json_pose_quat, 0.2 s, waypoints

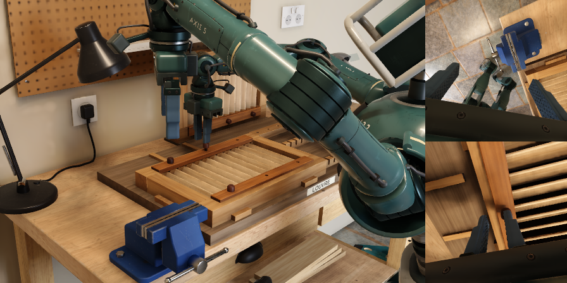R 567 -194 119, 0 0 -100, -91 42 0, 25. L 420 318 347, 0 0 -100, 50 -87 0, 110. Base. Camera 61 1058 621, 33 -87 -36, -93 -36 2
{"right": {"position": [0.567, -0.194, 0.119], "rotation": [0.002, -0.537, 0.843, 0.001], "gripper": 0.025}, "left": {"position": [0.420, 0.318, 0.347], "rotation": [0.001, -0.966, -0.258, -0.002], "gripper": 0.110}, "base": [0.000, 0.000, 0.000]}

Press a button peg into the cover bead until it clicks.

{"right": {"position": [0.567, -0.194, 0.101], "rotation": [0.002, -0.537, 0.843, 0.000], "gripper": 0.024}}
